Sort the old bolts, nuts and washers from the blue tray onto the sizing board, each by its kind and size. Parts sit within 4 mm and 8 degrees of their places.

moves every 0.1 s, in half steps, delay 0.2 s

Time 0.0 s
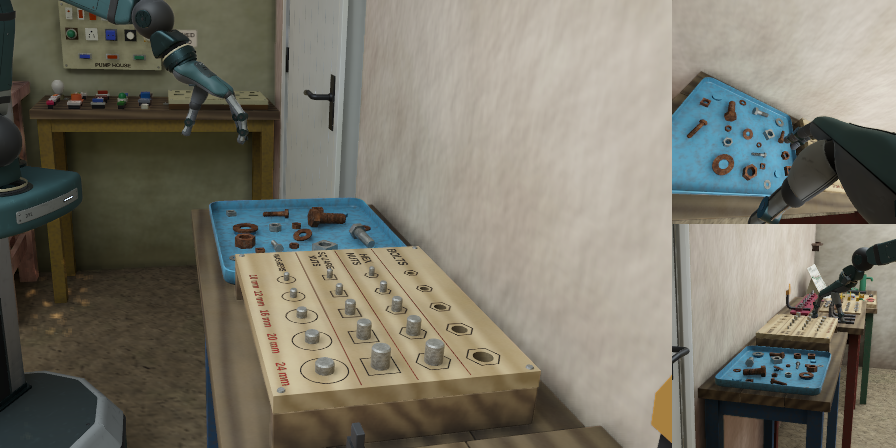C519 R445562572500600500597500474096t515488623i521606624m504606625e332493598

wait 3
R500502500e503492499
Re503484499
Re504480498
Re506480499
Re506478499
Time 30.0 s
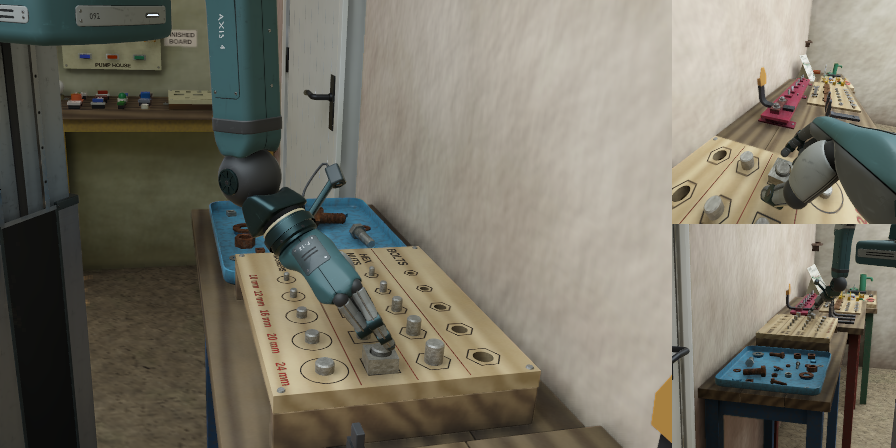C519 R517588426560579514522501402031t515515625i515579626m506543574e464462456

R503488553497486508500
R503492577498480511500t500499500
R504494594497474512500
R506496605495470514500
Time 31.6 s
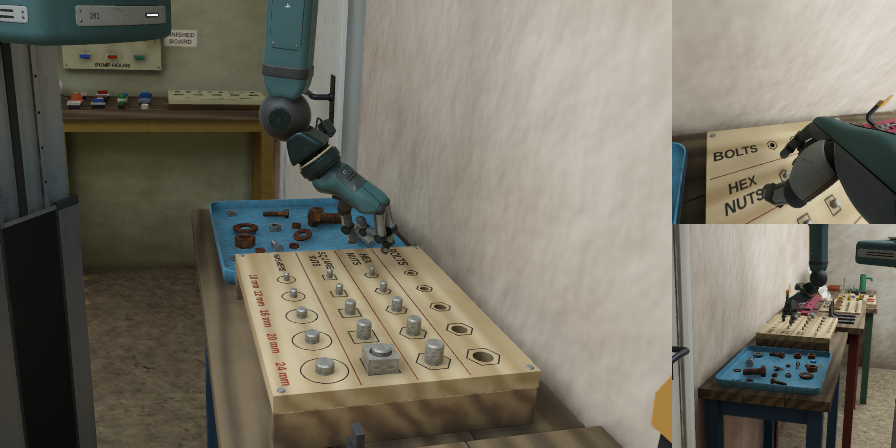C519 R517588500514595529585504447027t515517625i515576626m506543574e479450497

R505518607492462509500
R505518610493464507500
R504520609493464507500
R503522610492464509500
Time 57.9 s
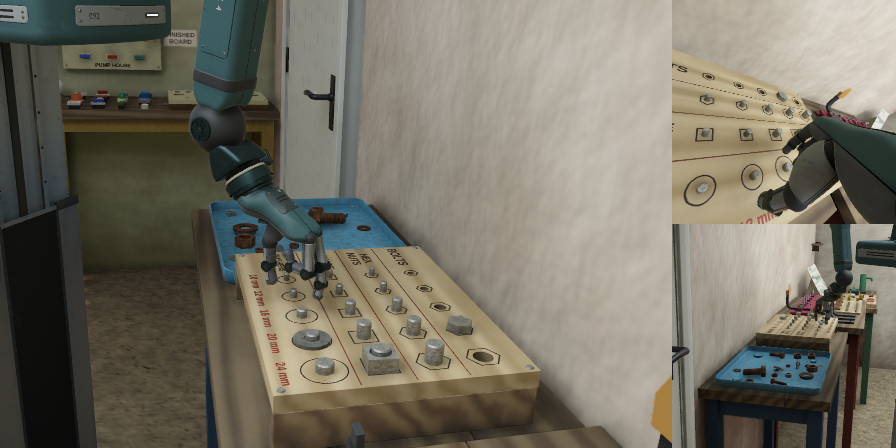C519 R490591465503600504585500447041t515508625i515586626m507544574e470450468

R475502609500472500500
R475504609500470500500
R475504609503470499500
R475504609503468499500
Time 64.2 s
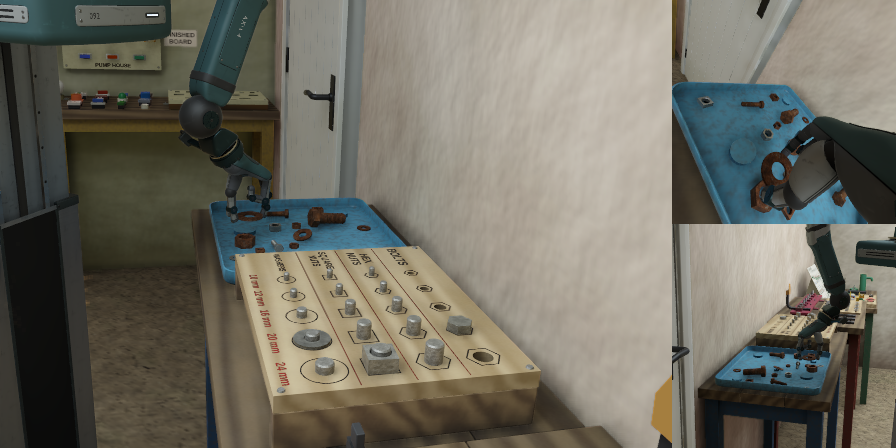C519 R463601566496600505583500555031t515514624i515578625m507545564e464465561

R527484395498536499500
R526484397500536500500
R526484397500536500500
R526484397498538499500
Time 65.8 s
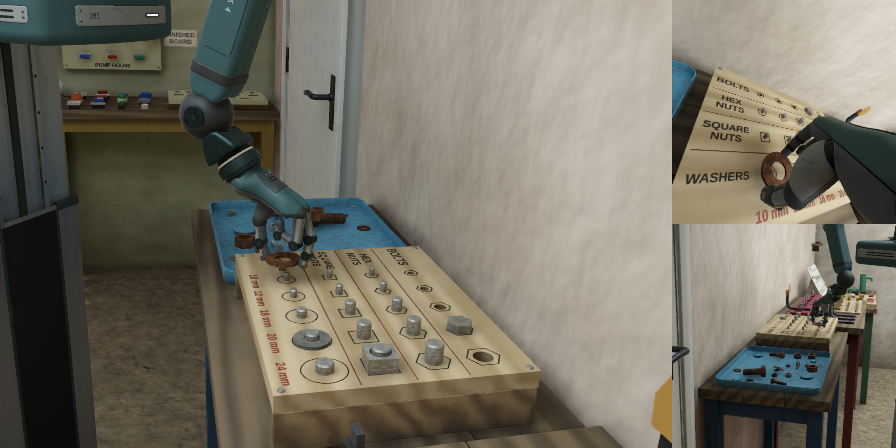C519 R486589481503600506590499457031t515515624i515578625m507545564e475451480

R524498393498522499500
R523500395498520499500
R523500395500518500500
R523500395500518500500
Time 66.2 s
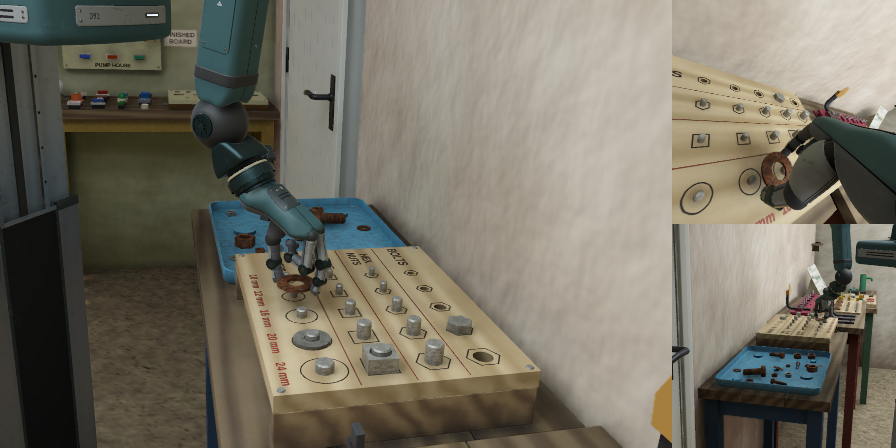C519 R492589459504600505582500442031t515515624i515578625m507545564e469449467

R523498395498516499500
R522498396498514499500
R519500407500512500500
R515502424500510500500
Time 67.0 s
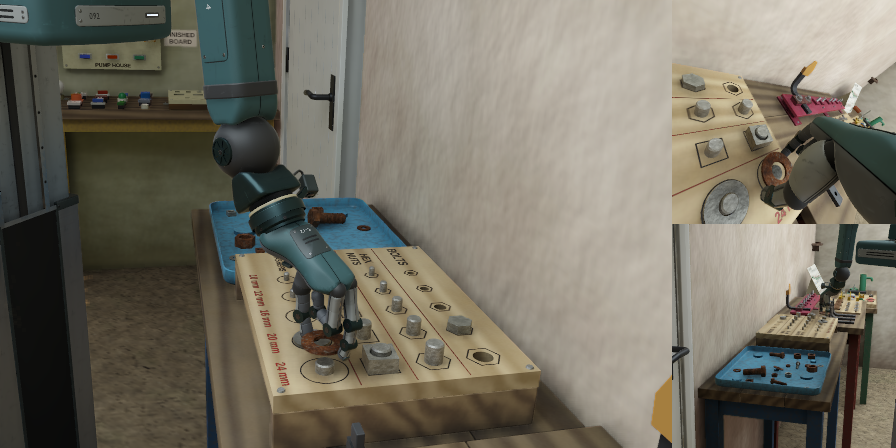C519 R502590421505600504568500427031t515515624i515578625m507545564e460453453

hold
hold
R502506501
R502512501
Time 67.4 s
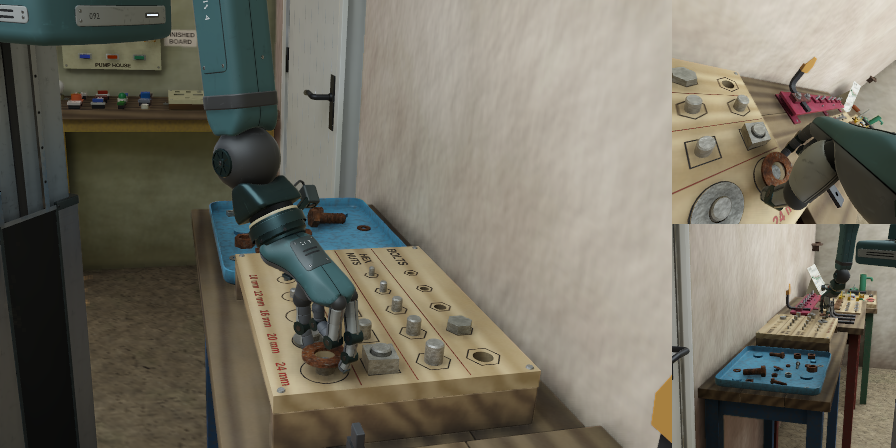C519 R502592419505600504568499426031t515515624i515578625m507545564e459455452

R500514500
R500512500
hold
R500502500
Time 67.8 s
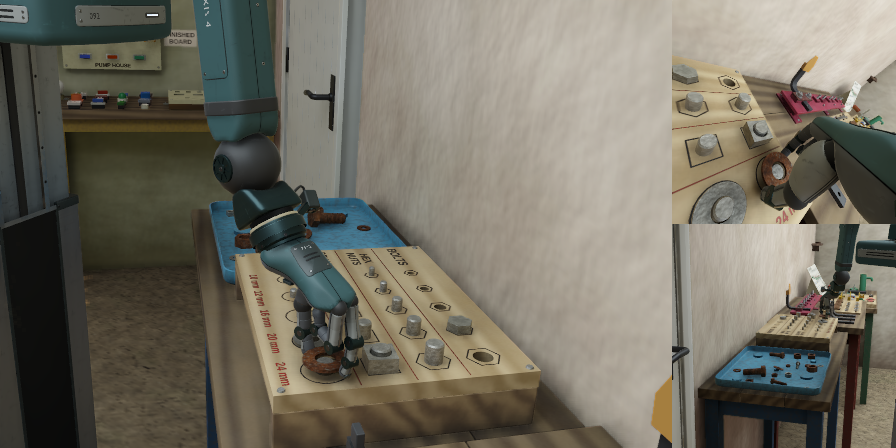C519 R502594419506600504568499426031t515515624i515578625m507545564e460457451

R500500500
hold
Rt500506499i501494499m500500499
Rt500502500i500498500
Rt500499500i500501500m500500501
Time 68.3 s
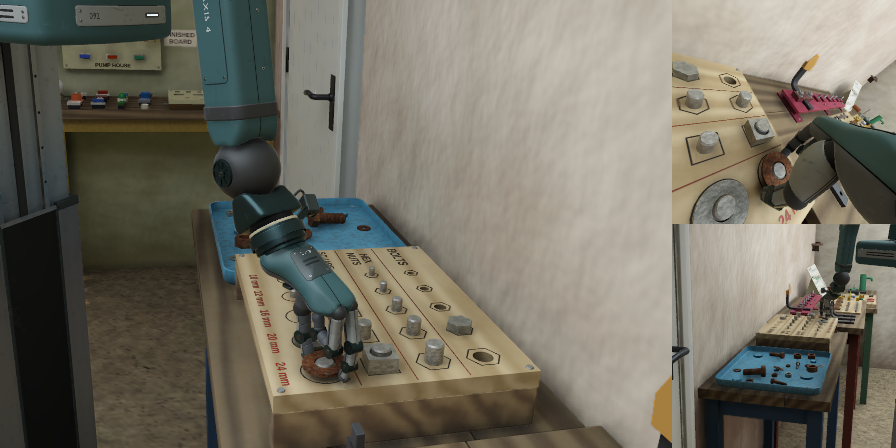C519 R502595419506600504568499426031t515515624i515578625m507545564e460458451

Rt500497500i500503500m500500501
Rt500495500i500505500
Rt500493500i500507500m500499504
Rt500496500i500504500m500500506
Rt500499500m500500506
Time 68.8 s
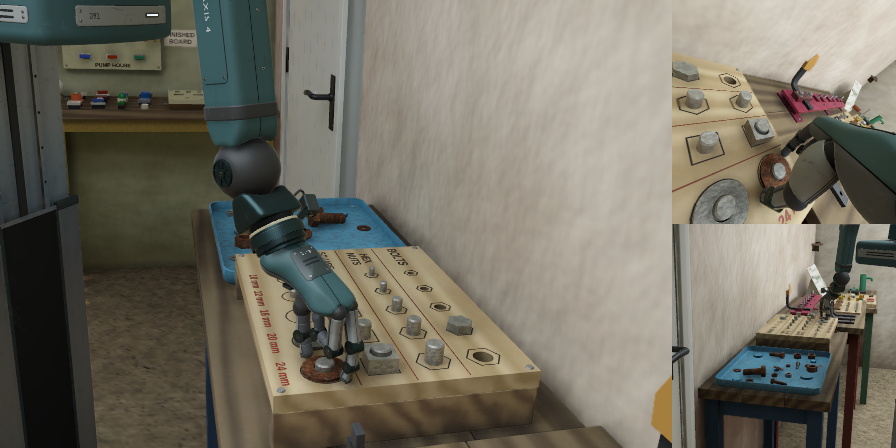C519 R502595419506600504568499426036t515512624i515581625m507545564e460458451

Rm499500506
hold
Rm500499503
hold
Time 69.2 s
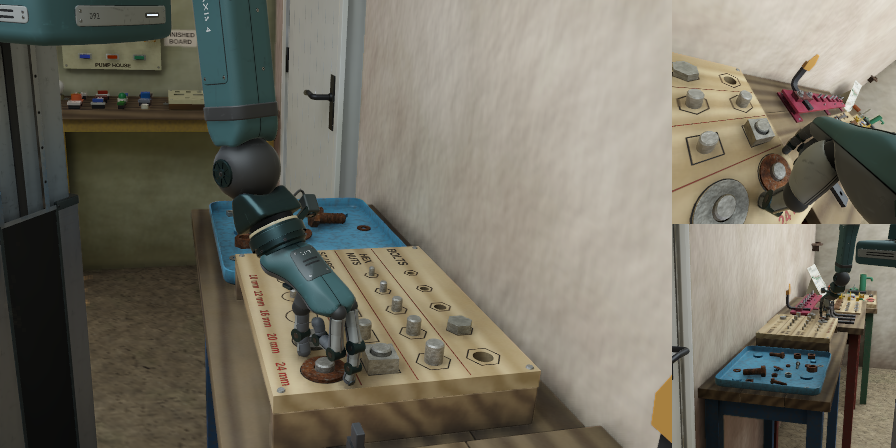C519 R502595419506600504568499426041t515508624i515585625m507544571e460458451

Rm500500501
R500498500
R499484504
R498472511500498500500
R491476530499494502500
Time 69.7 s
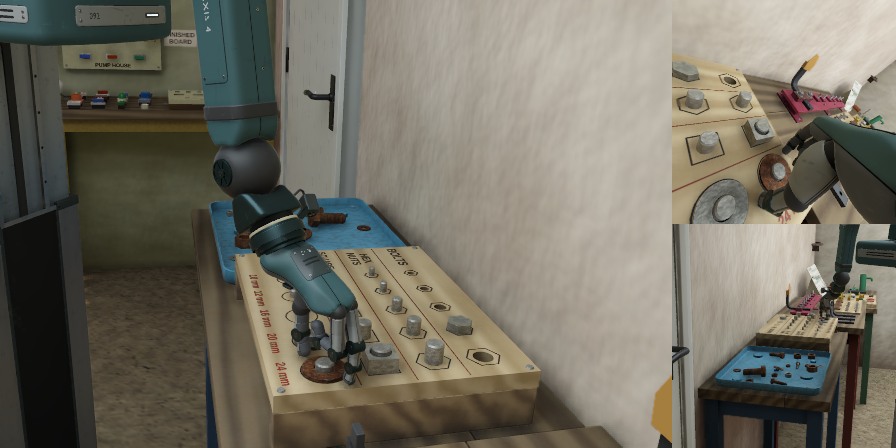C519 R502595419506600504568499426041t515508624i515585625m506544574e460458451

R485486550499492502500
R480494576499488502500
R477496595499484502500
R473496605499482502500
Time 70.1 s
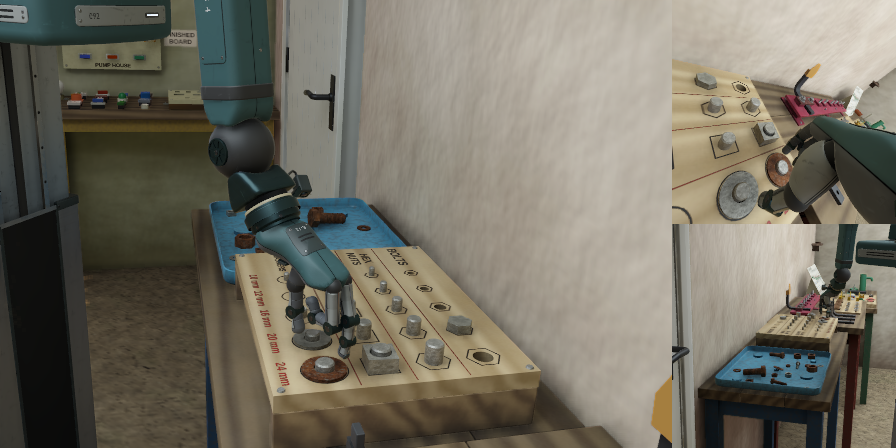C519 R500590427505600503571499430041t515508624i515585625m506544574e460453454

R472494609499480502500
R472496609499478502500
R472498609499476502500
R474498610499476502500
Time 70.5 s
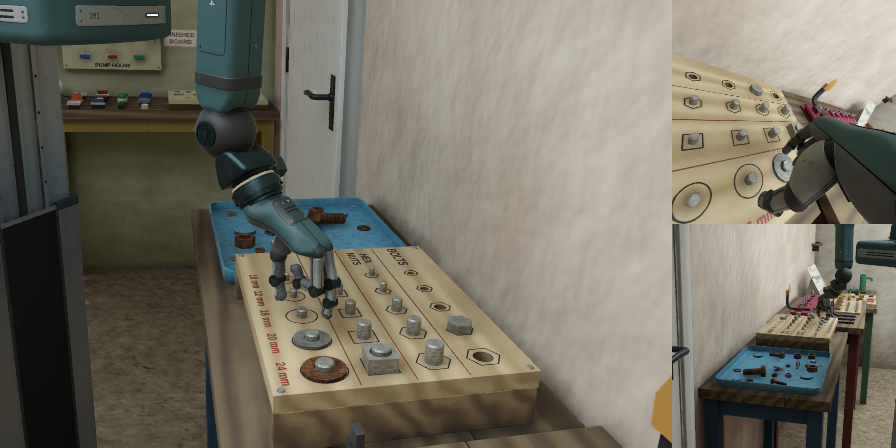C519 R493589449503600502580499440041t515508624i515585625m506544574e465449461

R473498612499474502500
R473500612499472502500
R473500612499470502500
R473500612499468502500
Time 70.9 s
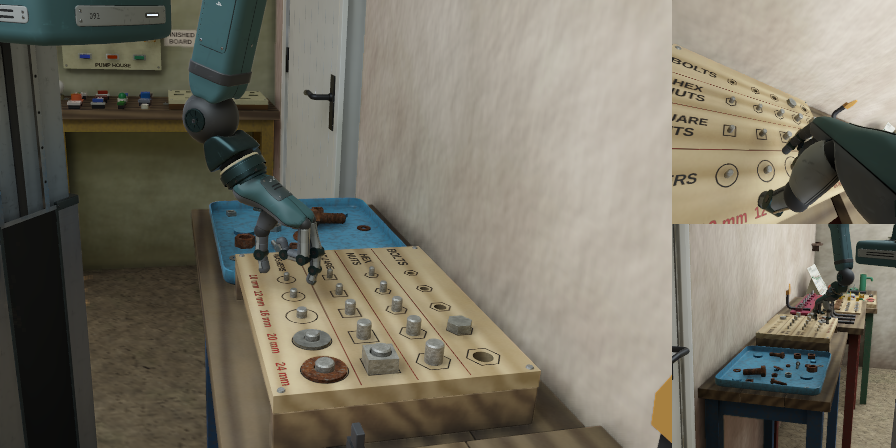C519 R487589471502600501590499456041t515508624i515585625m506544574e472449472

R473500612499464502500
R474502610499462502500
R472502609499462502500
R473504607500462500500
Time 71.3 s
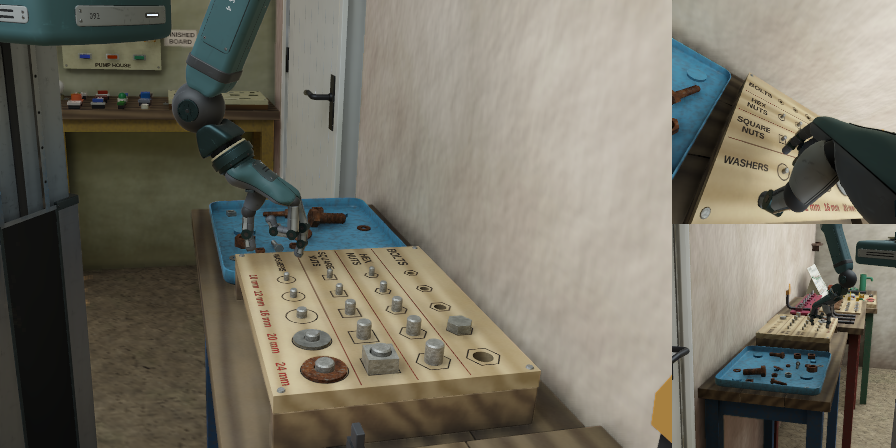C519 R480589494501600499598499480041t515508624i515585625m506544574e478452488

R474506603500462500500
R473510600499460502500
R476510597498460499500
R474514596498462499500
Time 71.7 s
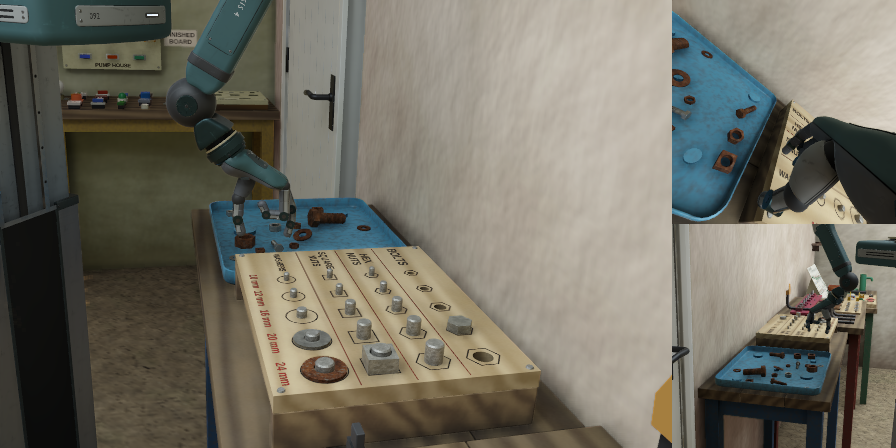C519 R474590516500600498600500508041t515508624i515585625m506544574e481456510

R474516596500462500500
R474518596500462500500
R474522596498462499500
R473524597498460499500
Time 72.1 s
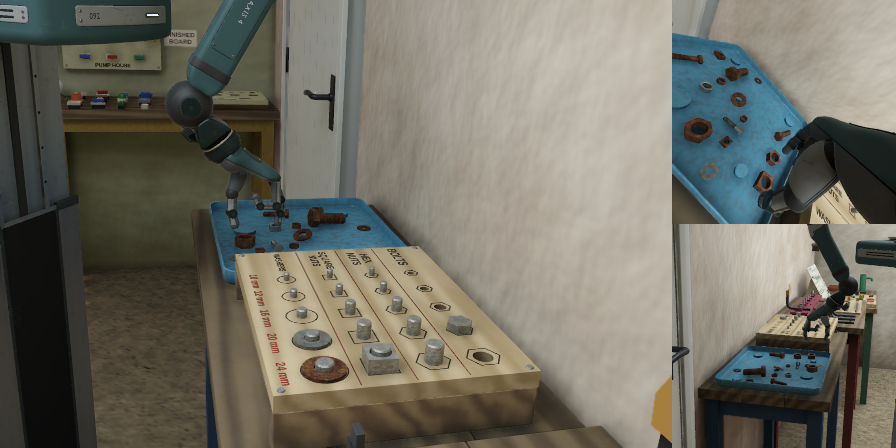C519 R469593535502600496593500536041t515508624i515585625m506544574e479459532

R473524597498462499500
R473528590500466500500
R476532575500472500500
R484538549500482500500
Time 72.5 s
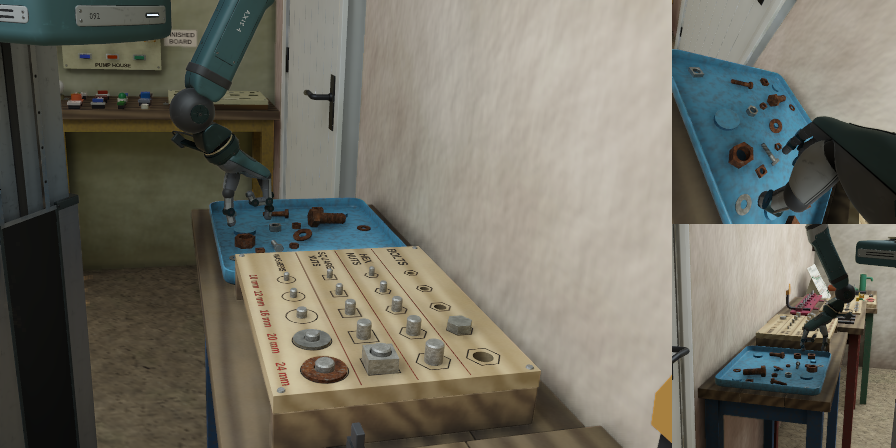C519 R464598555504600495579500561041t515508624i515585625m506544574e470463553

R490540525
R496524509
R499508502500500500500
hold
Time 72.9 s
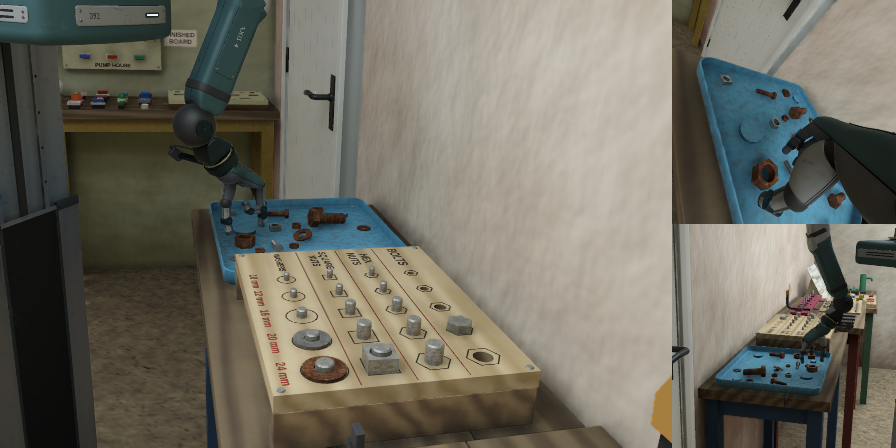C519 R461606564504600495572500569041t515508624i515585625m506544574e464469562

hold
R500514500t500505500i500495500
R500524500
R500520500i500495500
Rt500504500i500496500
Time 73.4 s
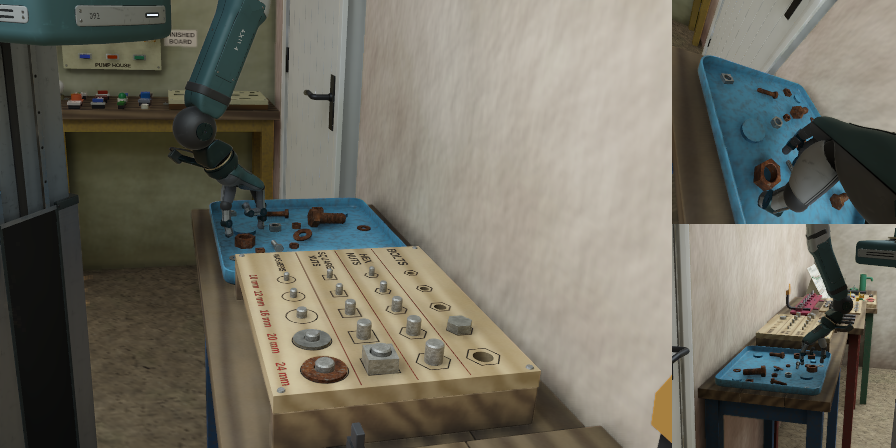C519 R461607564504600495572500569039t515509624i515584625m506544574e463471562

hold
R498500499t500501500i500497500
R500508500t501506499i501492499m500500498
R500516500t500502500i500497500m501500500
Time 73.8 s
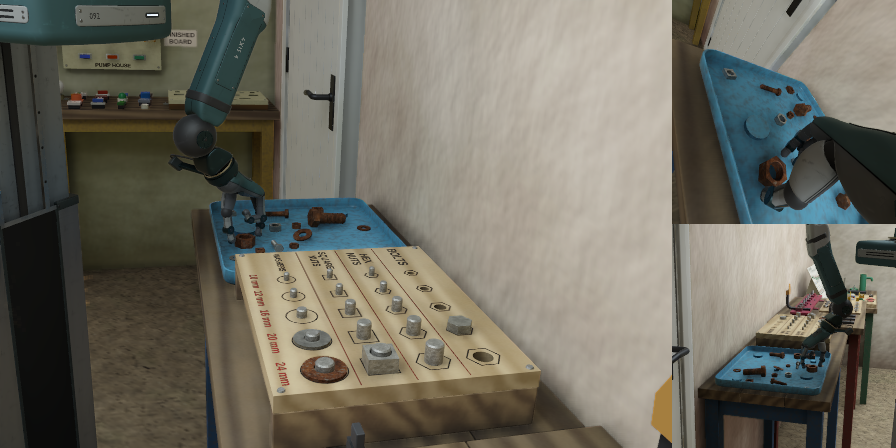C519 R461610564504600495572500569031t515515624i515578625m506544574e463474562

R500512500i500502500m500500501
Rt500498500m500500501
Rt500499500
hold
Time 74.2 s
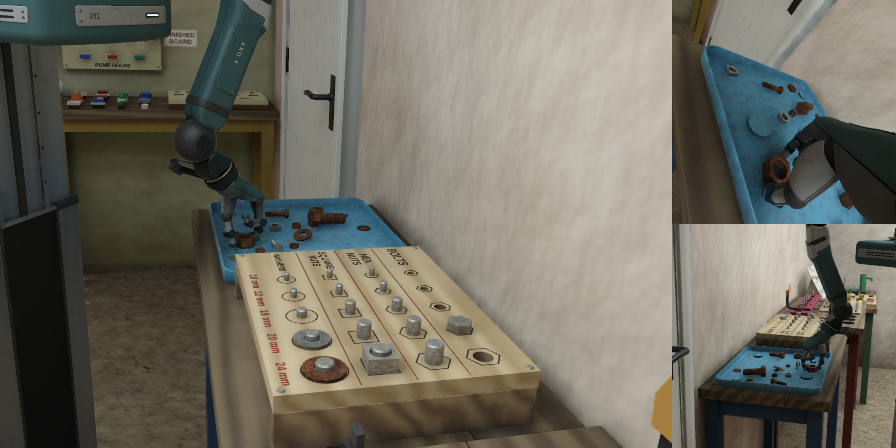C519 R461612564504600495572500569026t515517624i515575625m507543574e463476562

Rt500505500i500495500
Ri500495500
Rt500505500i500495500
Rt500504500i500495500
Ri500495500
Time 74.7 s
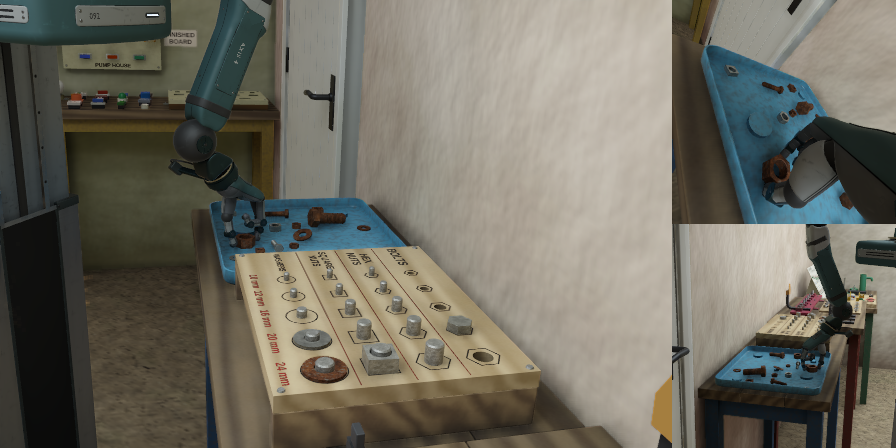C519 R461612564504600495572500569024t515520624i515574625m506544574e463476562

Rt500503500i500495500
Rt500502500i500498500
Rt500506499i500494499m500500498
R498502499t501510498i501491498m500500497
Ri501490498m500500497
R500500500t501511498i502488497m500500497
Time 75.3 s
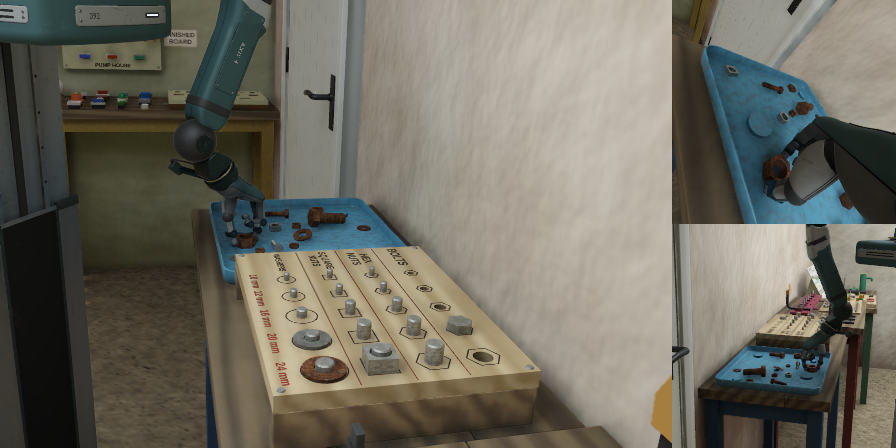C519 R461612564504600495572500569019t515522624i515570626m506543574e463476562

R500492500m500500497
R500484500m500500497
R500474500i501489498m500500497
R500466500
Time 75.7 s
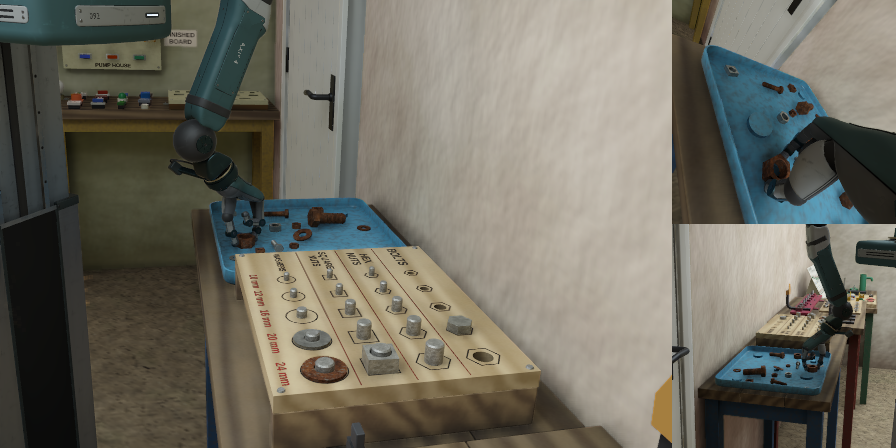C519 R461612564504600495572500569018t515523624i516569625m506544570e463476562

R500466500m500500497
R500470500
R500482500500500500500m500500497
hold
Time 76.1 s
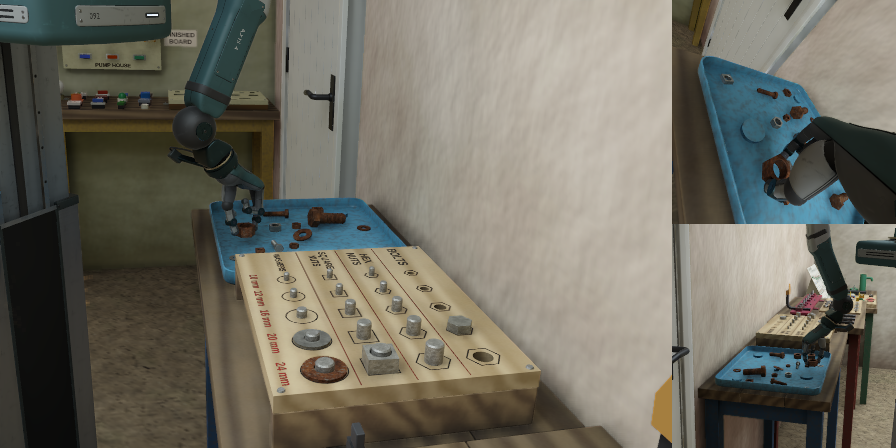C519 R461606564504600496572500569018t515523624i516569626m506544566e463470562

hold
R507492486500506500500m500501499
R517484468500512500500
R527474449500520500500
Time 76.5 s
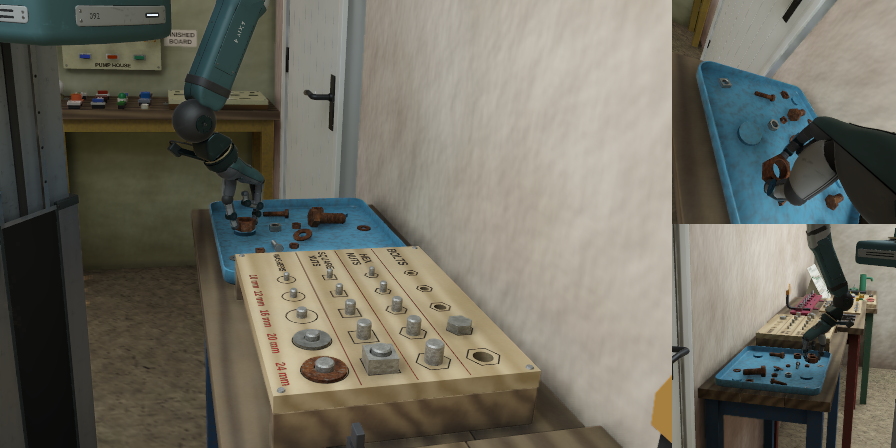C519 R461603564504600495572500569018t515523624i515569626m506544564e463467562

R536468433500526500500
R541464421500530500500
R545460415500534500500
R546460410500534500500
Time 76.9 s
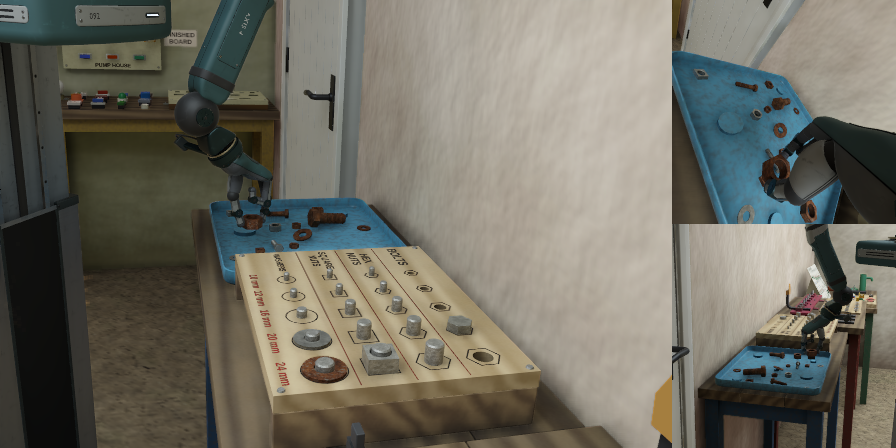C519 R466598554503600495581500559019t515523624i515569626m506545563e470463553

R545460408500534500500
R548464407500534500500
R549470405500534500500
R548476404498532499500
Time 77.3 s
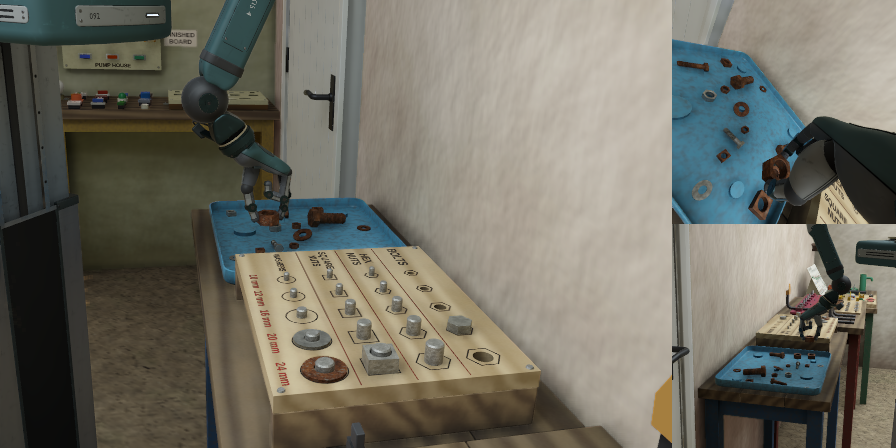C519 R475590537502600495593500537019t515523624i515569626m506545563e477454534

R549480403498532499500
R549486403500530500500
R549490403500530500500
R549494403500528500500
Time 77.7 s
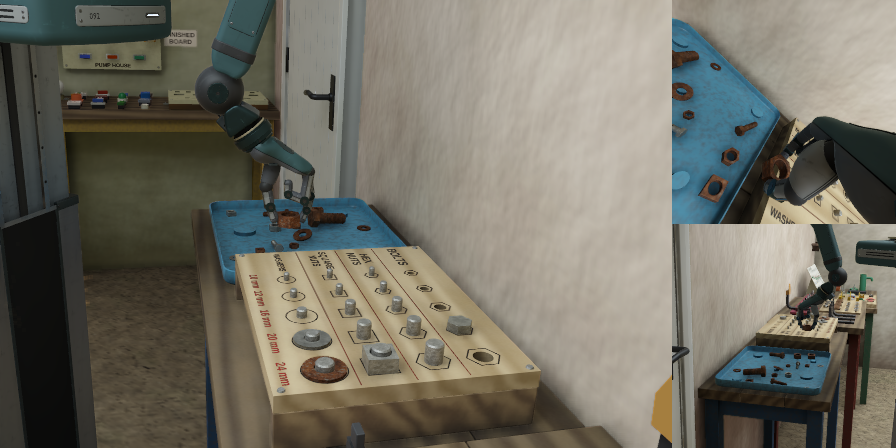C519 R486585517501600495599500513019t515523624i515569626m506545563e479446514

R550498401500526500500
R549498403498524499500
R549498403498522499500
R549498403500520500500
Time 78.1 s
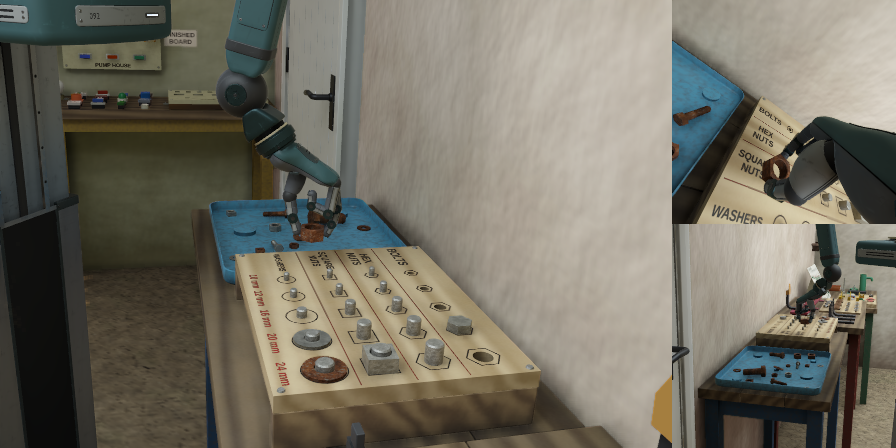C519 R497584497499600495600500492019t515523624i515569626m506545563e477443497

R547498402500520500500
R547498402500518500500
R546500403500518500500
R548498404498516499500
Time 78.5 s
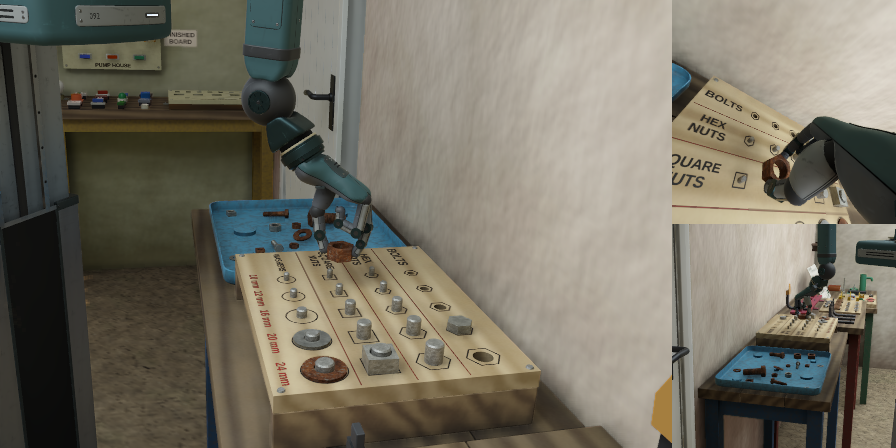C519 R508583478498600495597500477019t515523624i515569626m506545563e474443485

R548498404498516499500
R546498403500514500500
R546500403500514500500
R548498404498512499500
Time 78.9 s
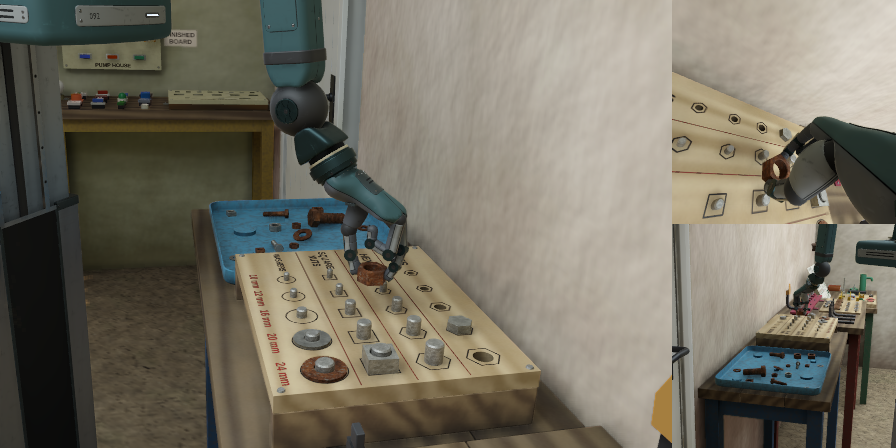C519 R518583458498600496594500465019t515523624i515569626m506545563e472445475

R545498408498512499500
R542498417498510499500
R534502431498508499500
R522512452500506500500
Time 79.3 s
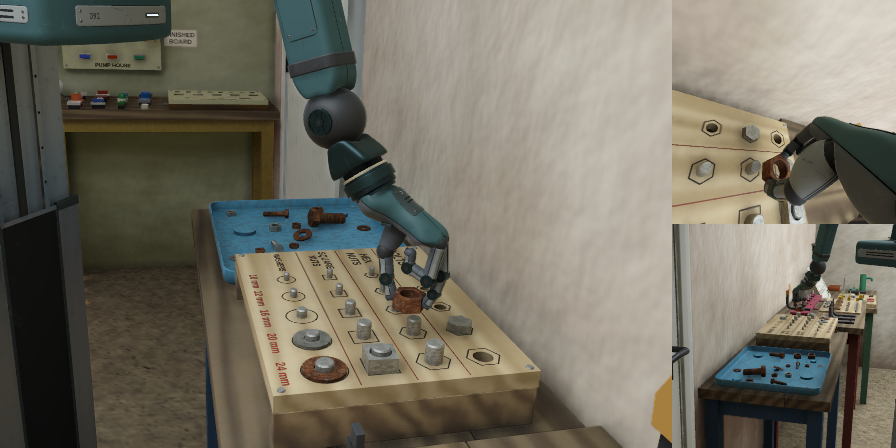C519 R529583438497600496590501456019t515523624i515569626m506545563e470451468

R512518472
R505514489
hold
R500498500
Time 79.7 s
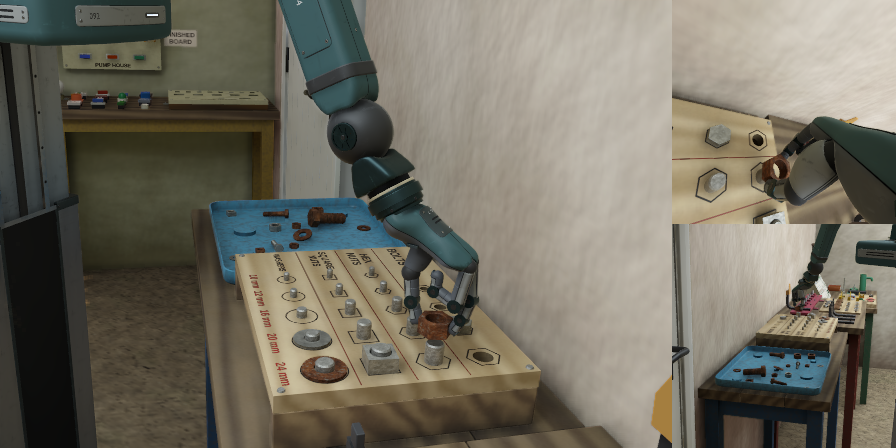C519 R534586427497600497588501452019t515523624i515569626m506545563e469458464

R497498501498500499500
hold
hold
R503506499
